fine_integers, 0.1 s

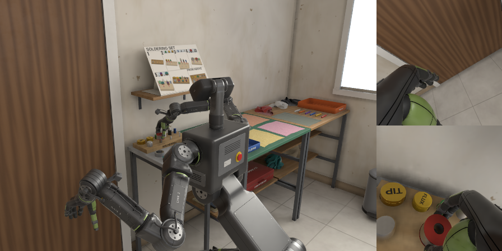R 586 -191 74, 9 18 -98, 94 -34 2, 45, tips 15 15 125, 23 75 125, 6 75 125, -10 43 55, -22 42 51. L 156 569 64, 0 0 -100, -100 0 0, 96, tips 15 12 123, 21 -106 124, 4 -106 125, -13 -107 122, -28 -104 102. Base. Camera -716 1004 711, 63 -71 -31, -75 -67 0
58597,-19091,7378,-24840,-17401,-2645,4543,1513,1450,12458,2346,7502,12503,614,7485,12510,-1039,4264,5544,-2211,4203,5069,15618,56940,6438,22207,-22209,28,9600,1502,1196,12309,2112,-10563,12425,398,-10617,12531,-1256,-10691,12153,-2814,-10436,10223,0,0,0

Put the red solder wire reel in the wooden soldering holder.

58626,-19134,6856,-24847,-17396,-2656,3047,1548,2572,12348,2287,6960,12418,616,6960,12395,-1014,4249,5547,-2168,4203,5058,15630,56945,6432,22213,-22214,14,9600,1500,1195,12310,2112,-10562,12425,398,-10616,12531,-1257,-10692,12153,-2815,-10435,10223,0,-4,-1
